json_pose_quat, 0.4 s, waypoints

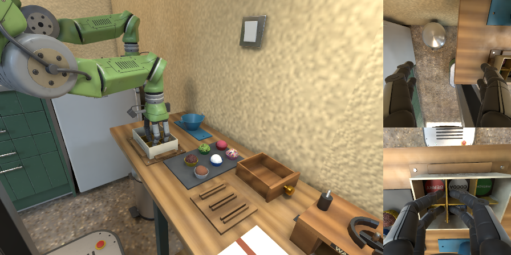R 401 -28 34, 0 0 -100, 0 100 0, 10, tips 18 -13 146, 18 13 146, -18 13 146, -18 -13 146. L 445 277 157, 0 -1 -100, 0 -100 1, 126, tips 18 74 147, 18 -74 147, -18 -74 147, -18 74 147. Base. Camera 161 -583 388, 51 73 -45, 83 -56 3
{"right": {"position": [0.401, -0.028, 0.034], "rotation": [0.001, -0.002, 1.000, 0.000], "gripper": 0.010, "thumb": [0.018, -0.013, 0.146], "index": [0.018, 0.013, 0.146], "middle": [-0.018, 0.013, 0.146], "ring": [-0.018, -0.013, 0.146]}, "left": {"position": [0.445, 0.277, 0.157], "rotation": [0.003, 1.000, 0.000, 0.001], "gripper": 0.126, "thumb": [0.018, 0.074, 0.147], "index": [0.018, -0.074, 0.147], "middle": [-0.018, -0.074, 0.147], "ring": [-0.018, 0.074, 0.147]}, "base": [0.000, 0.000, 0.000]}

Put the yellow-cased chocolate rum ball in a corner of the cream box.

{"right": {"position": [0.402, -0.028, 0.044], "gripper": 0.014, "thumb": [0.018, -0.014, 0.146], "index": [0.018, 0.015, 0.146], "middle": [-0.018, 0.014, 0.146], "ring": [-0.018, -0.014, 0.146]}}
